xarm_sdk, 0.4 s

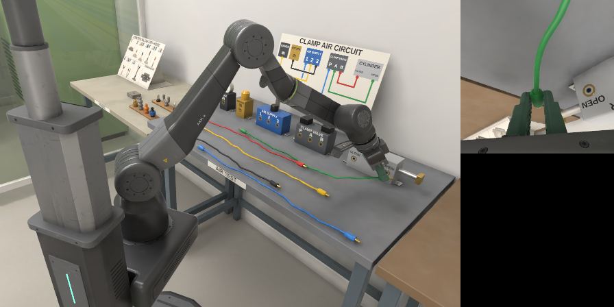R 411 -633 81, 20 -55 -81, 94 33 1, 14. Base. Camera -554 -466 603, 83 28 -48, 34 -94 4
arm.set_servo_cartesian([411.4, -632.5, 80.9, 179.6, 35.6, 108.9])
arm.set_gripper_position(110)
base.move(0.0, 0.0, 0.0)

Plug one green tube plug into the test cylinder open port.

arm.set_servo_cartesian([416.1, -624.5, 78.6, 179.5, 35.7, 125.9])
arm.set_gripper_position(0)
base.move(0.1, 0.0, 0.0)
